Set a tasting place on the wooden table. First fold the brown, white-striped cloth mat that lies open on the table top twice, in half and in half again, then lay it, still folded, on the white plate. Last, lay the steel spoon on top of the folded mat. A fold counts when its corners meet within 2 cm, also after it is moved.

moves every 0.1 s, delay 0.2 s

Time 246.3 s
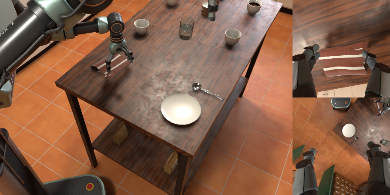C549 R531588412500600500478500598126t500425646i512574647m488574647e468554369 L462724501499600499422499438111t500565646i512436647m488436647e385660479

hold
hold
L499499499499500499500t500495500i500503500m500504500
L499500499498500498500t500494500i500510500m500510500
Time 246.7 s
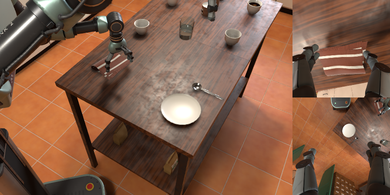C549 R531588412500600500478500598126t500425646i512574647m488574647e468554369 L462724501499600499422499438114t500566646i512435647m488435647e385660480

L499501499498500497500
L499502498498499498500i500504500m500504500
L500502498498499498500t500499500i500503500m500503500
L500501498498499497500t500499500
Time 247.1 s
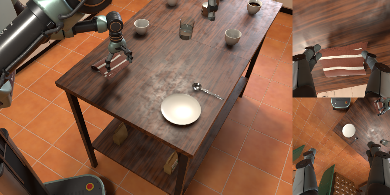C549 R531588412500600500478500598126t500425646i512574647m488574647e468554369 L462724501501600497422499438101t500561646i512443647m488443647e384659481

L500501498498499497500t500497500
L500501498498499497500i500499500m500500499
L499503499498500498500t500496500i500503500m500503500
L499504499498500498500i500501500m500501500
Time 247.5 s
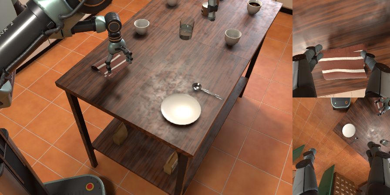C549 R531588412500600500478500598126t500425646i512574647m488574647e468554369 L462725500505600494423500436096t500559646i512445647m488445647e383658482

L499505498t500497500i500503500m500503500
L500506498t500499500i500499500m500499500
L500507498500500499500
L499506499
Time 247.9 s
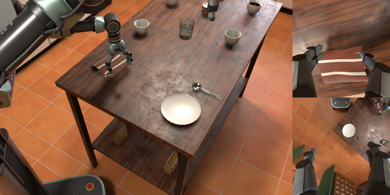C549 R531588412500600500478500598126t500425646i512574647m488574647e468554369 L462728500507599491423500436091t500555646i512447647m488447646e382659482

L499506499
L499505499
L499503499
hold
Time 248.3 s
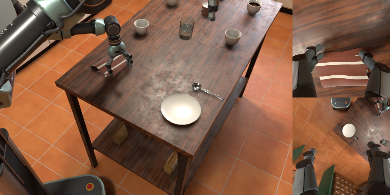C549 R531588412500600500478500598126t500425646i512574647m488574647e468554369 L462731500508599491423501436093t500555646i512446647m488446647e382659481

hold
Lm500499500
hold
Lt500504500i500496500m500495500
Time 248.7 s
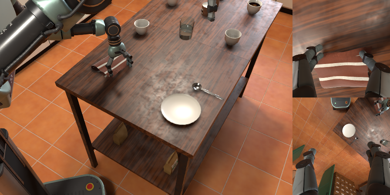C549 R531588411500600500478500598126t500425646i512574647m488574647e468554369 L462731500508599491423501436093t500556646i512445647m488446646e383659481

L498501498t500507500i500494500m500492500
Lt500508500m500491500
L497501497t500508499m500492500
L496501496t500506499
L495501496m500501500
L496500497m500503500
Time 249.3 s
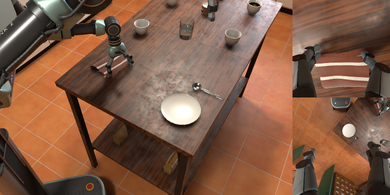C549 R531588412500600500478500598126t500425646i512574647m488574647e468554369 L462731500508599491423500436105t500561646i512440647m488438647e383659481

L497497498m500504500
L498492498t500501500m500503500
L499485499t500496501i500501500
L500479499t500491502i500504501m500503501
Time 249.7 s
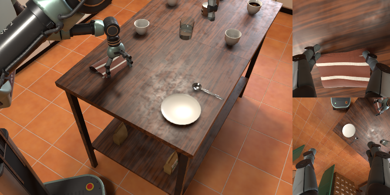C549 R531588412500600500478500598126t500425646i512574647m488574647e468554369 L461731499508599491423500436108t500564645i512440647m488439647e382659481

L499477499t500497501i500500499m500499500
L499478498i500499500m500499500
L499483499t500502499
L499488499
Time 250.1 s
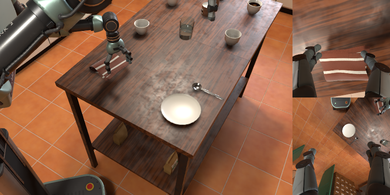C549 R531588412500600500478500598126t500425646i512574647m488574647e468554369 L461724499508599492423501436100t500559646i512442647m488441647e380658483

L499493499
hold
hold
hold
